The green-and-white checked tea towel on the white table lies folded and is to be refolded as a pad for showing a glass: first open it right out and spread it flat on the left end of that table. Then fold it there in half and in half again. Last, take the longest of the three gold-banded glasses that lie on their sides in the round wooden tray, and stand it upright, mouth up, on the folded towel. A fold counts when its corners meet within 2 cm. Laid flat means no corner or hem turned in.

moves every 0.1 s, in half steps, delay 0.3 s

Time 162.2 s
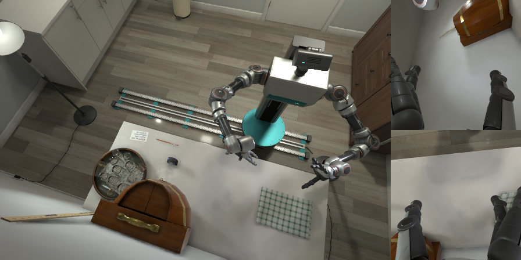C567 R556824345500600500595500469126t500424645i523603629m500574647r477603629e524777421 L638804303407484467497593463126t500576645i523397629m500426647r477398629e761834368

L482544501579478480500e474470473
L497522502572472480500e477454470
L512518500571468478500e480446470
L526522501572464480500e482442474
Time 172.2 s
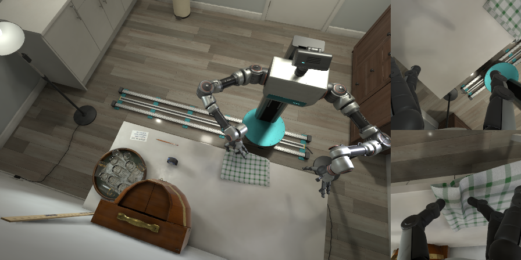C567 R553863366491596473594499465041t500471644i523600631m500529647r477597634e506788444 L665833311477597488455500589126t500576645i523397629m500426647r477398629e752800356

R556492426502520499500t500489500
R558500425500518500500
R559502427500518500500
R557502428500518500500
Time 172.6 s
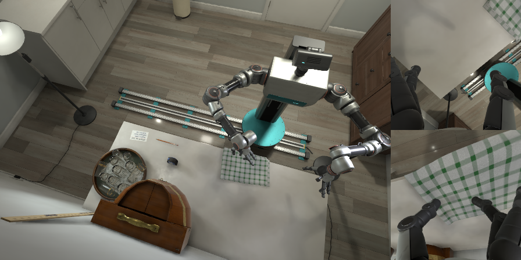C567 R564855354491598483588500452062t500460645i523602630m500539647r477602630e516783429 L665832311477597488455500589126t500576645i523397629m500426647r477398629e752800356

R556500426499518498500
R556502426499518498500
R556502426500518500500
R558502425498518501500
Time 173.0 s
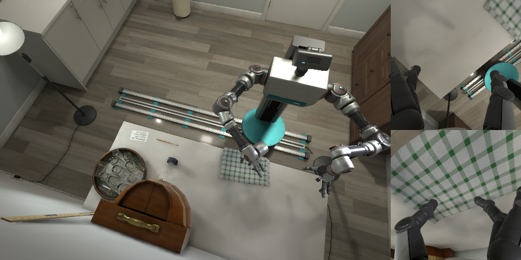C567 R578855335489598486579501439069t500456645i523602629m500542647r477603629e535785409 L665832311477597488455500589126t500576645i523397629m500426647r477398629e752800356

R558502425497518499500
R553500430497518499500
R542500442498514501500
R529500459498508501500
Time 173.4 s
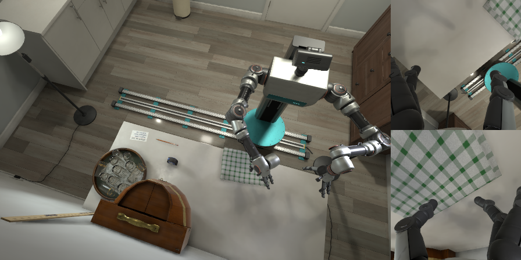C567 R589855321487599489571501430069t500456645i523602629m500542647r477603629e550787399 L665833311477597488455500589126t500576645i523397629m500426647r477398629e752800356

R514502480498504501500
hold
hold
hold
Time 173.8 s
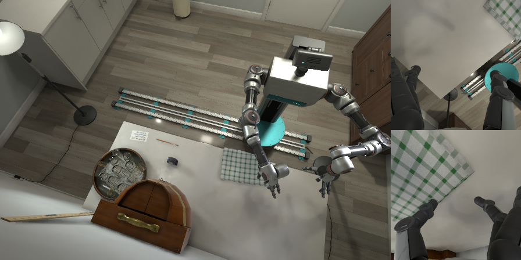C567 R598855310487599490564501423069t500456645i523602629m500542647r477603629e569792392 L665833311477597488455500589126t500576645i523397629m500426647r477398629e752800356

R501506506499500498500t500503500m500497500
R506516513t500509500m500491500
R508526521500502500500t500501500m500498500
R512534528500502500500t500508499i500498502m500488498r500499501
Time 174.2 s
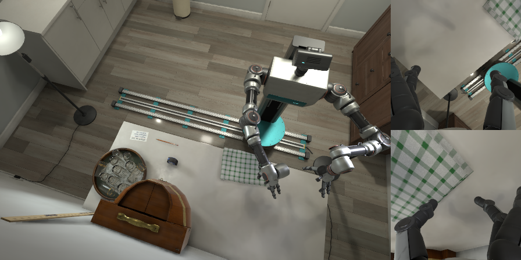C567 R598855310486599489564501423069t500456645i523602629m500542647r477603629e570792391 L665832311477597488455500589126t500576645i523397629m500426647r477398629e752800356

R513538525t500502500i500501500m500498500r500500499
R511538522499502498500t500505500m500495500
R506534513t500505500m500498501r500501499
R500526504500500500500m500497500r500502498
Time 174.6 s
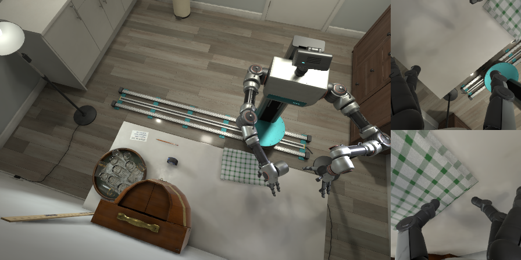C567 R600863316487598489563500422053t500462645i523602630m500533646r477602630e565794392 L665832311477597488455500589126t500576645i523397629m500426647r477398629e752800356

R500514500t500506499i500500499m500491498r500502498
Rt500515496i500498502m500477493r500499501
Rt500502500i500501499m500497500r500503497
Rt500498501i500504496m500506502
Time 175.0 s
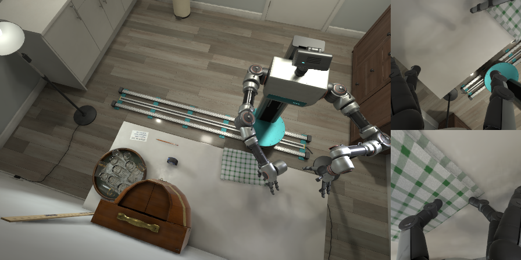C567 R601868318487598489563499422048t500466645i523601630m500531646r477600632e564796393 L665833311477597488455500589126t500576645i523397629m500426647r477398629e752800356

Ri500504496
R500500500r500504496
R500502500i500504496r500503498
Ri500504496m500502500
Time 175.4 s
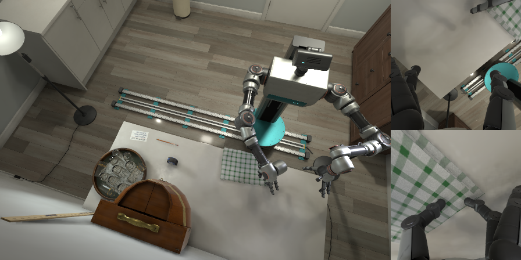C567 R601868318487599489563499422037t500470644i523600632m500525646r477599632e564796393 L665832311477597488455500589126t500576645i523397629m500426647r477398629e752800356

R500504500r500504497
R500504500r500502498
hold
Rm500502501
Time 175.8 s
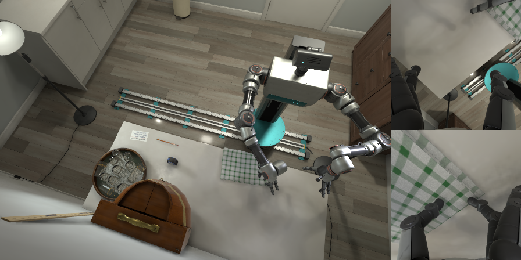C567 R601869318487598489563499422043t500468645i523600632m500529646r477602630e564796393 L665832311477597488455500589126t500576645i523397629m500426647r477398629e752800356

Rr500502498
Rm500503501
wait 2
Rm500503501
R500500500501500502500
Rm500504501
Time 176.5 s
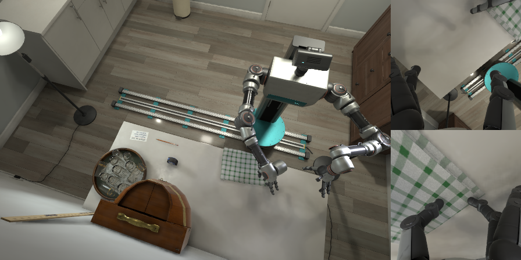C567 R601869318487598489563499422044t500468645i523600632m500529646r477601631e564796393 L665832311477597488455500589126t500576645i523397629m500426647r477398629e752800356

R502500499
hold
hold
Rt500503500i500503497m500498500r500502498
Rt500505500m500495500
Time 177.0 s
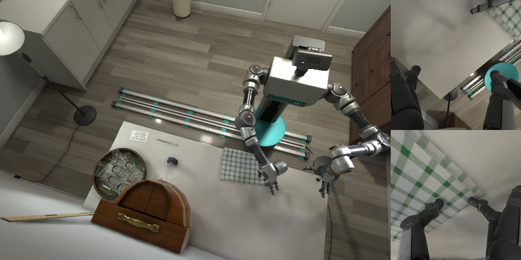C567 R601868318486598489563500422045t500468645i523600632m500531647r477601631e564796392 L665832311477597488455500589126t500576645i523397629m500426647r477398629e752800356

Rm500495500
Rt500505500m500494500
Rt500505500m500494500
Rt500505500m500494500
Rt500505500m500494500
Rt500505500m500494500
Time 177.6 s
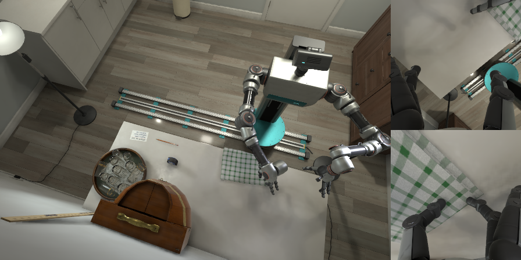C567 R601868318486598489563500422036t500472645i523599632m500527647r477600632e565796392 L665832311477597488455500589126t500576645i523397629m500426647r477398629e752800356

Rt500505500m500494500
Rt500505500m500494500
Rt500505500m500494500
Rt500505500m500494500
